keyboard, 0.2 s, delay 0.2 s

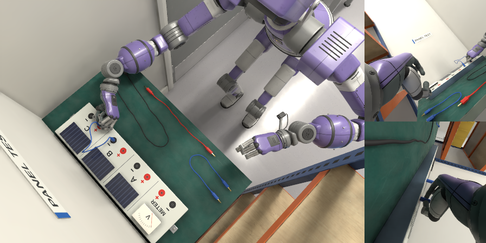R -328 1068 306, -69 36 -63, 66 -5 -75, 0, tips 16 36 106, 18 56 109, 6 45 63, -10 44 55. L 182 988 194, -77 58 -28, 54 82 19, 11, tips 18 -29 106, 18 -66 107, 6 -43 74, -10 -40 66. Base. Camera 1123, -1 96 29, 100 1 0

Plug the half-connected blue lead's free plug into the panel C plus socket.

R> thumb -1 -4 4 index -1 3 4 middle 0 1 -1
